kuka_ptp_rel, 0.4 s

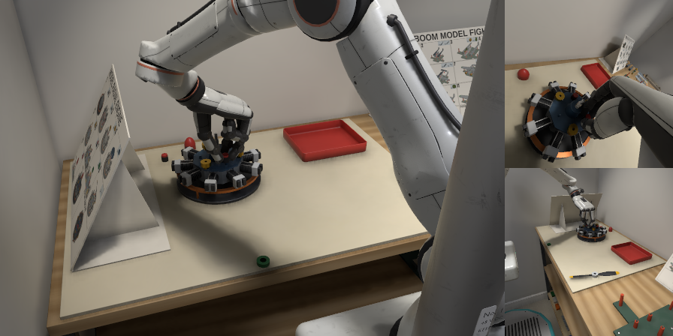R joints -29 33 86 -66 84 88, 662 175 109, 1 -4 -100, 42 -91 3, 6, tips 21 54 176, 33 79 177, 9 84 177, -14 61 79, -31 59 72. Torso joints 508. Base. Camera -247 370 628, 82 -24 -52, -29 -96 -2

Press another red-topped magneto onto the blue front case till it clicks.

PTP_REL {A1 -0.06, A2 0.43, A3 0.13, A4 0.06, A5 -0.47, A6 0.61}
GRIP(0.0)
